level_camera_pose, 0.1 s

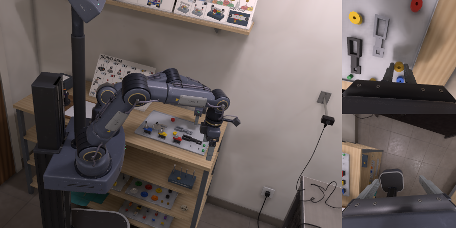R 248 777 1031, 0 100 0, 1 0 -100, 110. L 301 1082 1699, 0 100 0, 19 0 98, 26. Base. Camera 1136, 7 52 85, 99 -13 0
R562694508500600500501500400110 L575770675500600500519500598026 B500500500

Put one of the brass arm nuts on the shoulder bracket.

L563769676499600500508500600014
